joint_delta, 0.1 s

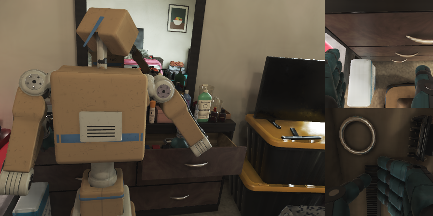R joints 1 37 90 38 -88 -1, 382 -474 30, 1 0 -100, 100 2 1, 13, tips 0 -31 180, 43 8 184, 14 8 184, -14 8 184, -43 8 184. L joints -27 10 139 11 -74 91, 348 297 160, 57 1 -82, 0 -100 -1, 156, tips 0 97 180, 43 -93 183, 14 -93 183, -14 -93 183, -43 -93 183. Torso joints 420. Camera -917 -37 868, 92 -21 -33, -20 -98 8

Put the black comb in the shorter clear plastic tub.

R500502502502499501487t500518494i500491496m500491496r500491496l500491496 Lt500500500i500500500m500500500r500500500l500500500
